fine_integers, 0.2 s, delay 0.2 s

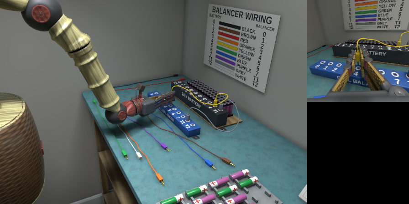R 741 15 84, 96 27 -6, 27 -96 2, 10. Base. Camera 239 -877 576, 38 80 -45, 90 -43 0
74138,1534,8450,-21427,-3112,-20299,1046,0,0,0

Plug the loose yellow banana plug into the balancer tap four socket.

74229,1645,7450,-21336,-3039,-20345,559,0,1,1
